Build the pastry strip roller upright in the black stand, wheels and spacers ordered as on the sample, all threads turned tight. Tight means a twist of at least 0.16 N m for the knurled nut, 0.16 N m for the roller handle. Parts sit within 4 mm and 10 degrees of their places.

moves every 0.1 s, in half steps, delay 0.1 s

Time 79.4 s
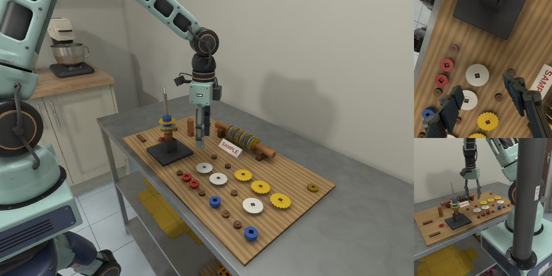C530 R500597410499600500521500598067e433476391

R542558437498488499500
R536548448499490497500
R524534462501494498500
R516522476501496498500
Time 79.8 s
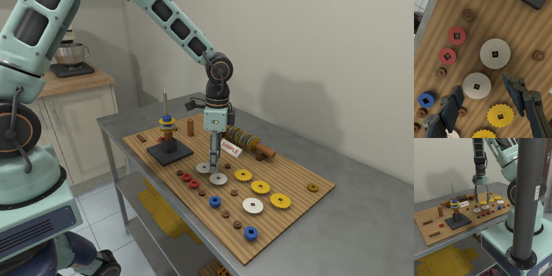C530 R508608397499600500513501599067e444480390

R509510488
hold
hold
hold
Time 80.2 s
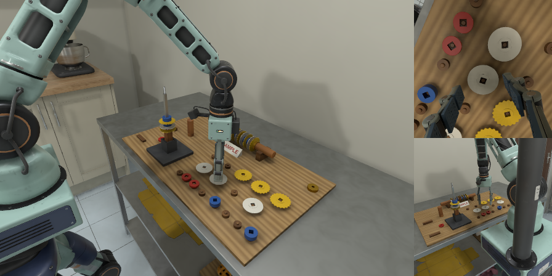C530 R510610395500600500511500599067e445481390

R500508500
R500516500
R500526500
R500530500
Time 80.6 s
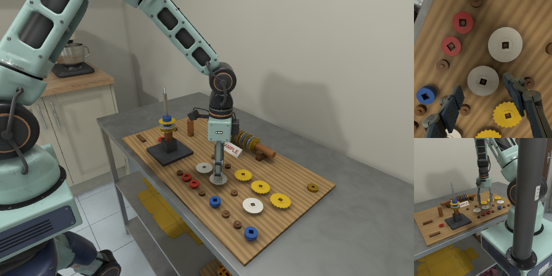C530 R510613395500600500511500599067e446482391

R500526500
R500518500
R500508500
hold
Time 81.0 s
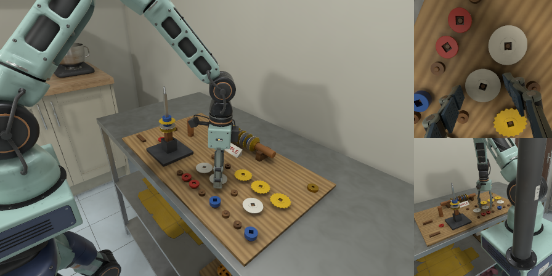C530 R510618395500600500512500599067e448484391

hold
R500500500500498500482
hold
hold
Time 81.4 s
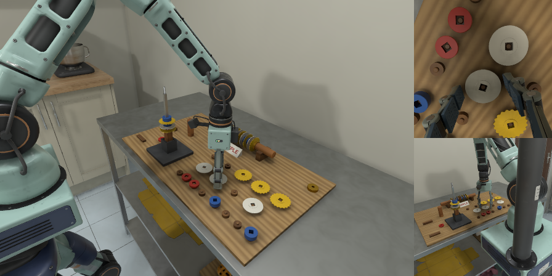C530 R510618395500600500511500599067e449484391

hold
hold
hold
hold
hold
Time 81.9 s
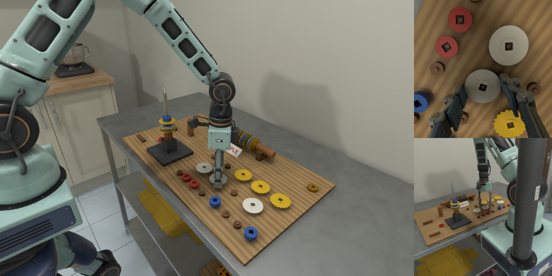C530 R510618395500600500511500599056e449484391

hold
R500500500500500500492
hold
hold
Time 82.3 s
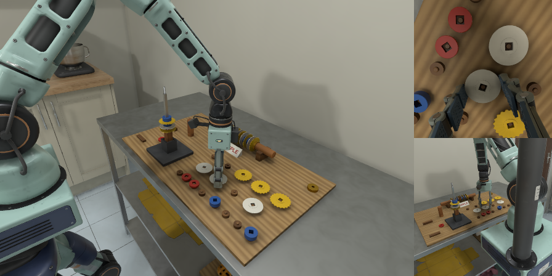C530 R510618395500600500511500599055e449484391

hold
hold
R499488502
R497472503
R487452512500502500500
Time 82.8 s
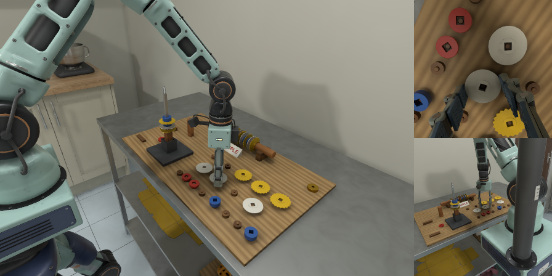C530 R510615395500600500511500599055e447483391

R476436523500504500500
R462422535499506502500
R453416542499508502500
R452416543499506502500e431464485
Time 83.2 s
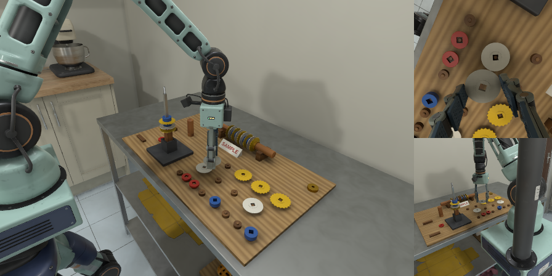C530 R502599402500600500515500599055e434474388

R452414543499506502500
R454416544499506502500
R454414546500508500500
R454414544500508500500
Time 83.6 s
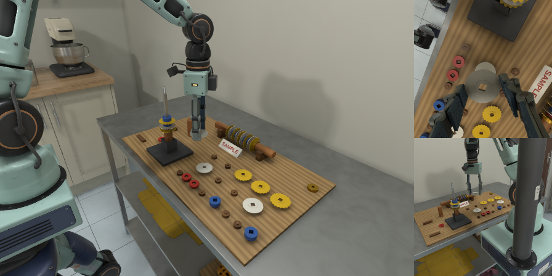C530 R494582410500600500519500598055e424469383

R452414543499506502500
R454414544499506502500
R454418546499506502500
R448426548499506502500
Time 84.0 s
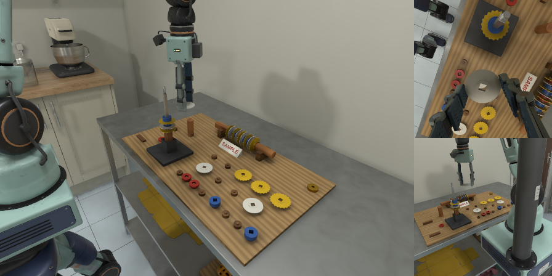C530 R483563420500600499524500597055e415464375

R445436551500506500500
R442462552500506500500
R445490551502506501500
R458506541501504503500
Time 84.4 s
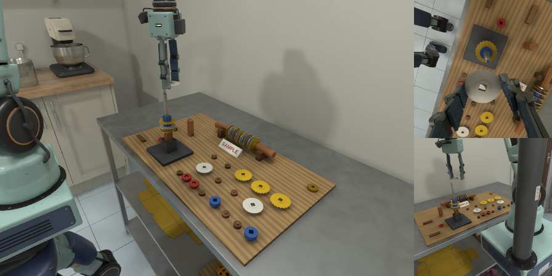C530 R470552433501600499529500596055e410463371

R474508526
R488506513502502501500
hold
hold
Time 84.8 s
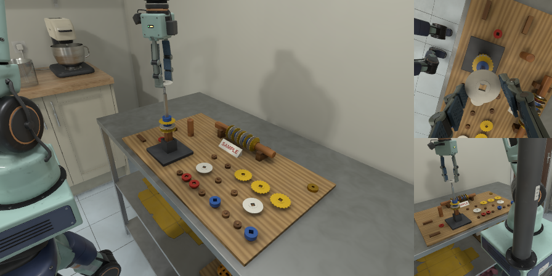C530 R466554436500600500531500595055e409463372

hold
R500510500499500502500
R500520500
R500530500
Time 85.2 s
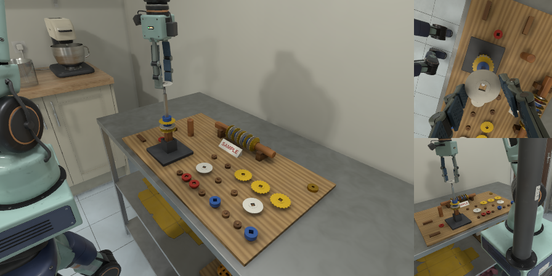C530 R466555436499600500531501595055e410463372

R501534498
R501536498
R500538500
R500552500e497508525
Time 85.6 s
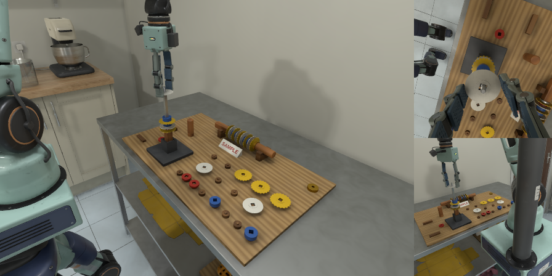C530 R466562436499600500531501595055e410464375

R500566500
R500572500
R500566500
R500550500
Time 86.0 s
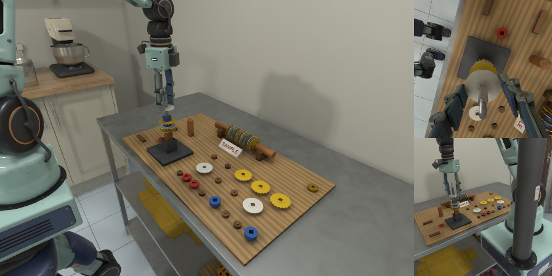C530 R466577436499600499531501595055e410466381

R500532500
R498514499
R500502500500500500512
hold
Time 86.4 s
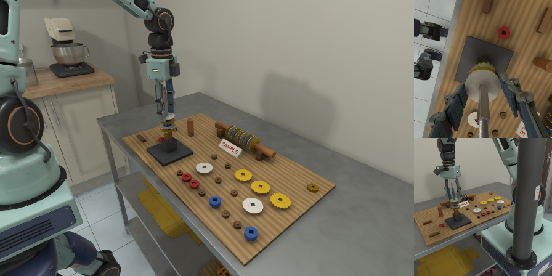C530 R466583436499600499531501595055e411467385

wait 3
R500500500
hold
hold
R500490500
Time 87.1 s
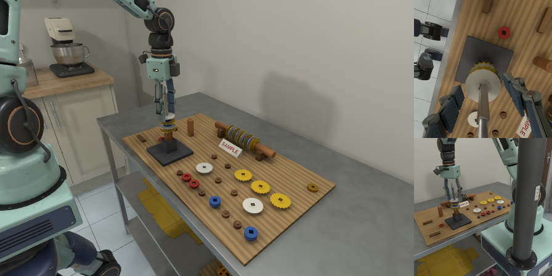C530 R466583436499600499531501595067e411467385

R505482498
R523482492
R542490487
R559498476
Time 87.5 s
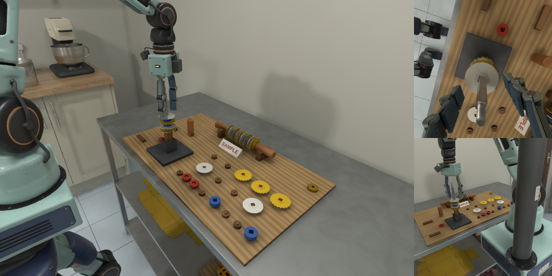C530 R470579435499600500531501595067e411467384

R564504465500502500500
R551520449
R535538439500504500474
R524552430
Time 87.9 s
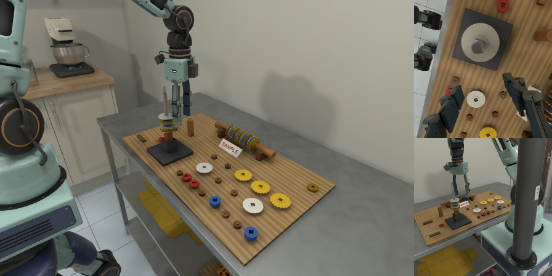C530 R482584424499600500533501595067e418469385

R519554426501504498500
R519556421501506498500
R520554424
R519556426498504499500
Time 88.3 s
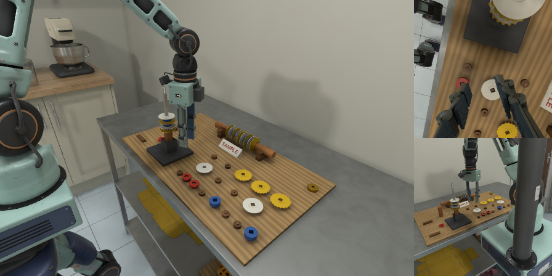C530 R486594409499600500536500593041e422469384

R520556424498506499500
R517550431
R516544439500504500500
R511530457
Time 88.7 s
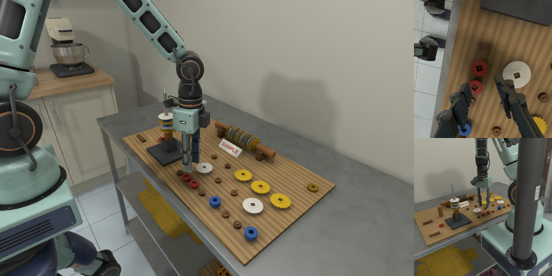C530 R490607392499600500539500592041e432472384

R508518475
R502508490
hold
hold
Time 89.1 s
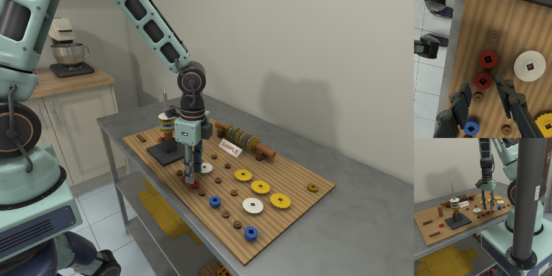C530 R491610389499600500539500592041e434473384

R500506500
R500516500
R500526500
R500528500
R500526500
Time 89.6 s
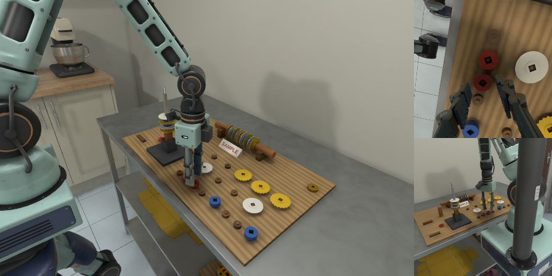C530 R491614388499600500539501592041e437475386

R500518500
R499510497499500497500
hold
R499500502500500500500
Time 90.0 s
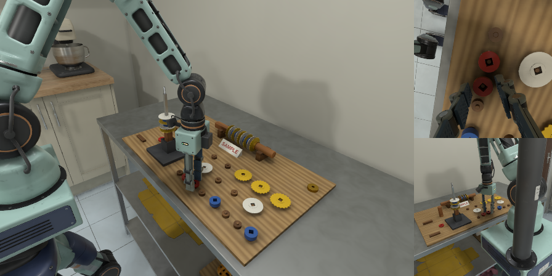C530 R491617388500600499539501592041e438476387

hold
R502500501500500500482
hold
hold
hold
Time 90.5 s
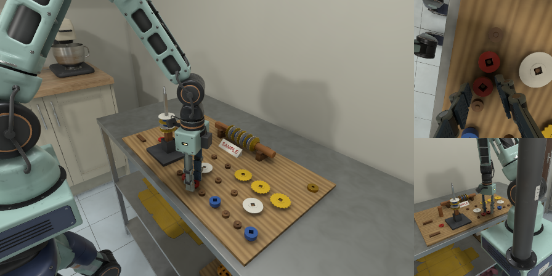C530 R491617388500600499539501592041e439476387

hold
hold
hold
hold
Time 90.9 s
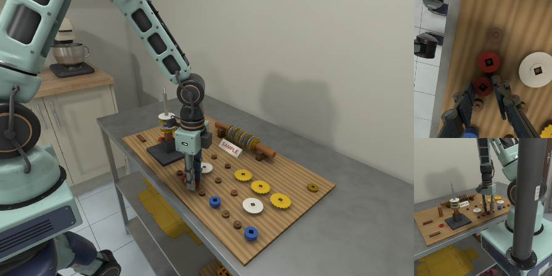C530 R491617388500600499539501592031e439476387

hold
R500500500500500500490
hold
hold
hold
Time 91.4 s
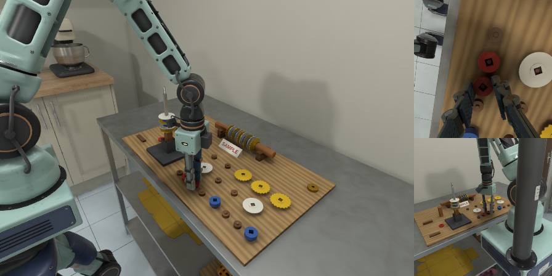C530 R491617388500600499539501592030e439476387

hold
R500488500
R497472501
R490452513500496500500e462480491
R485438526500490500500e449474488
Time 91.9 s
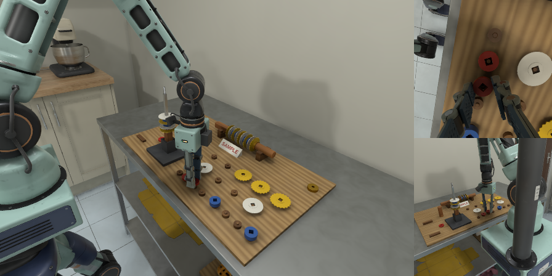C530 R491614389500600499539501592030e436475386

R479424541500486500500
R474418550499486502500
R473414552499484502500
R473416552500484500500
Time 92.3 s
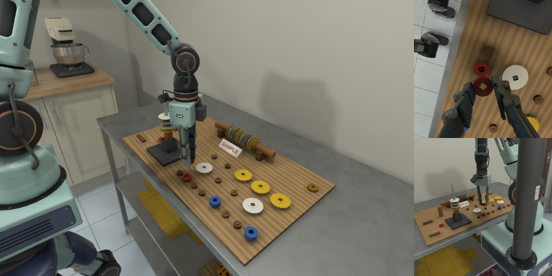C530 R486596398500600500530500596030e421466379

R472414553500484500500
R472416553499484502500
R471414555499482502500
R473416552499484502500
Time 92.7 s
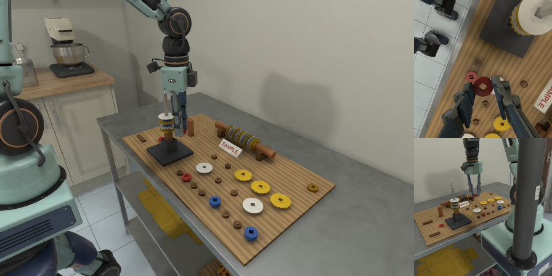C530 R480577410500600499517501599030e414463369

R472416553500484500500
R472418553500484500500
R471422555499484502500
R472432553499484502500
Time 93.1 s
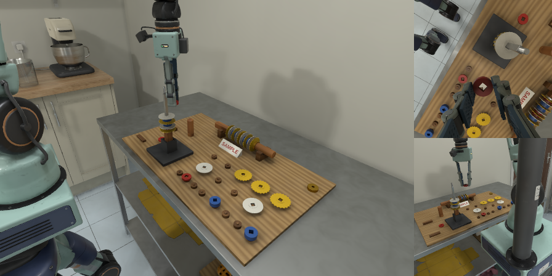C530 R474558422500600499505501600030e411461366

R471462555500484500500
R471488557502486501500
R475506546501490503500
R484510530
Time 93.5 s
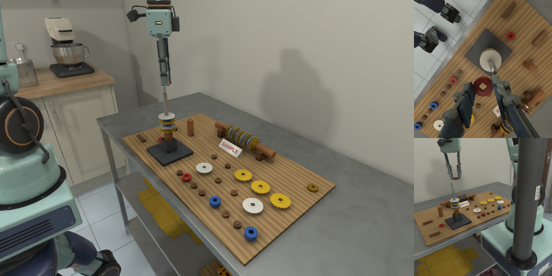C530 R468551432500600499495501600030e411462368

R492508514500498500500
R499504504
hold
hold
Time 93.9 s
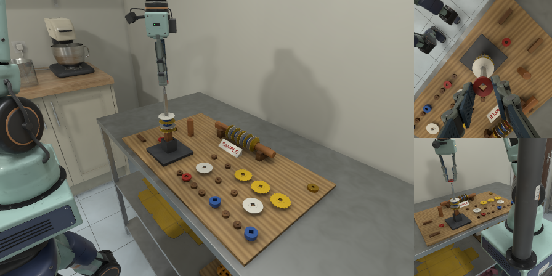C530 R466553436500600499492501600030e411463371

hold
R500510500500502500500
R500520500
R500528500500502500500
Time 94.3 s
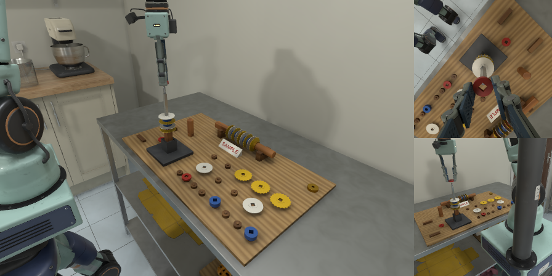C530 R466553436500600499493501600030e411463372

R500532500
R501534498
R500536500
R500548500
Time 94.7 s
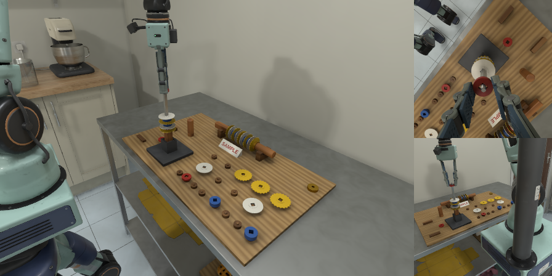C530 R466560436500600499494501600030e411463373

R500562500e500510528
R500568500
R500564500
R501546498
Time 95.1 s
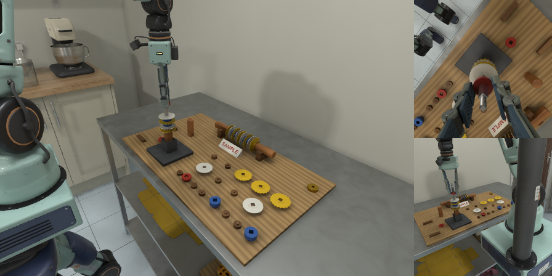C530 R466573436499600499494501600030e411465379

R501530498
R498514499
R497504501500500500511
hold
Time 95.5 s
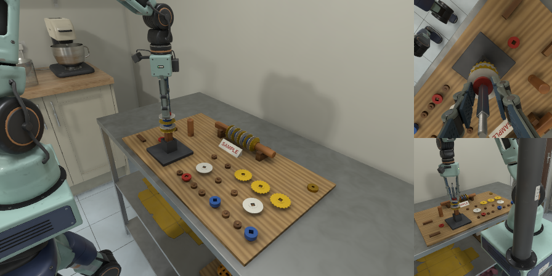C530 R466580436500600499494501600030e412466382

hold
hold
hold
hold
R504490500
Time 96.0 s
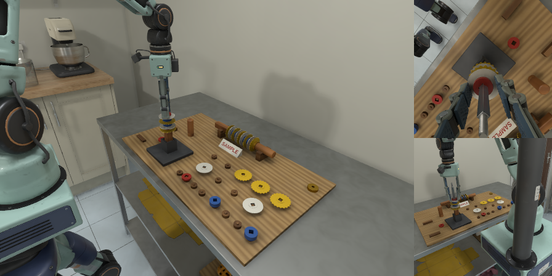C530 R466580436500600499494501600041e412466382

R513482501
R535484499
R558492495
R572508477500504500500
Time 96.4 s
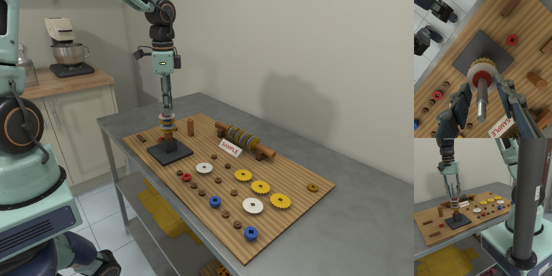C530 R471577436500600499494501600041e415467384

R574522456500508500500
R577528442500510500500
R580532435500510500526
R580534435500510500500
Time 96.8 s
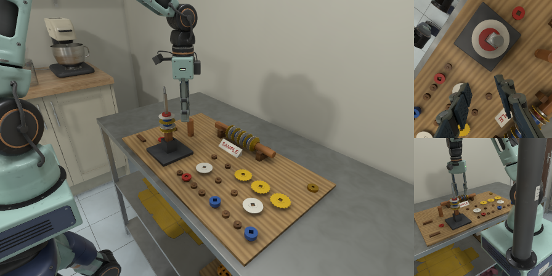C530 R488582426499600499499501600041e423470387

R578534434501510498500
R577534436501510498500
R577534436501510498500
R581534433501510498500e556530512
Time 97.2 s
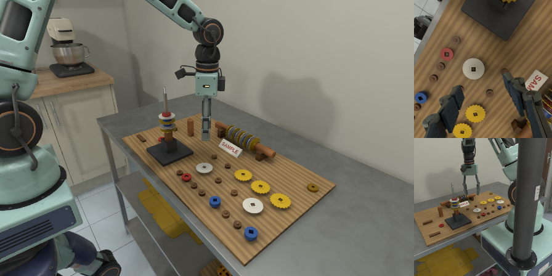C530 R502589413499600500506501600067e432474388

R580534435501510498500e558534510
R580534435498510499500e564536502
R580534435498510499500e567538494
R579534432501510498500e566540490
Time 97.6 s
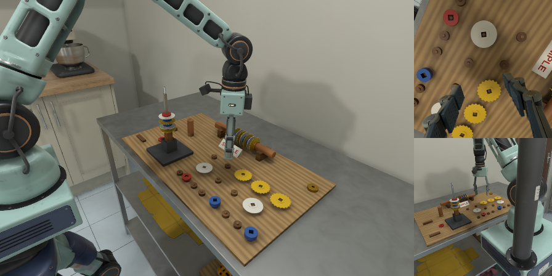C530 R520596399499600500514501599067e445481390

R578534434501510498500
R581534433499512497500
R577534436501510498500
R571532440501510498500
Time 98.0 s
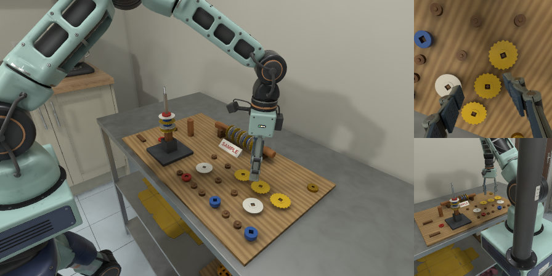C530 R537604384499600500522501598067e461492387

R567528445501508498500
R547520463501506498500
R529512475499504497500
R513504490
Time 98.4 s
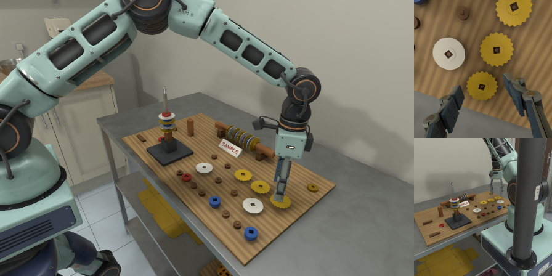C530 R552610372499600500528500596067e474503380

hold
R500500500
hold
hold
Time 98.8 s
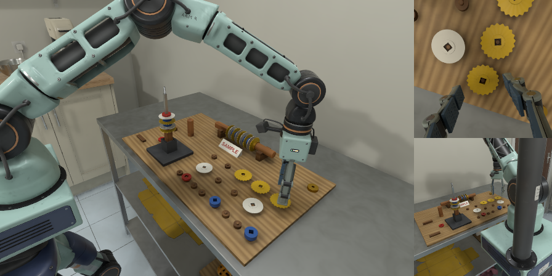C530 R553611371499600500528500596067e474503380

R500506500
R500516500
R500526500
R500530500
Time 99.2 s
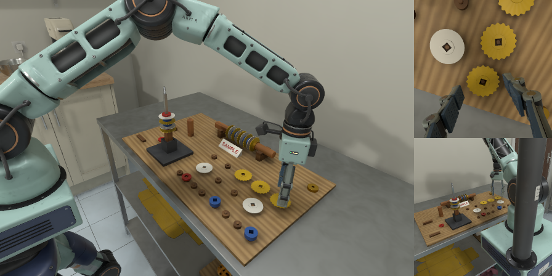C530 R553614371499600500528500596067e475504381

R498528499
R499520502
R499510502
R500502500
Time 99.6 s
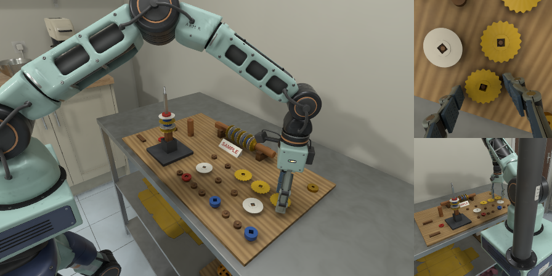C530 R553618371499600500528500596067e476506381

hold
R500498500500500500482
hold
hold
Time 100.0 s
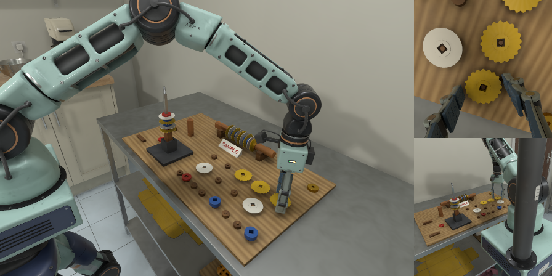C530 R553618371499600500528500596061e476506381

hold
hold
R500500500500500500492
hold
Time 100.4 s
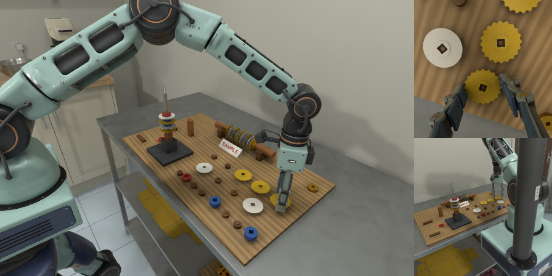C530 R553618371499600500528500596055e476506381

hold
R500488500
R497474503
R481460514
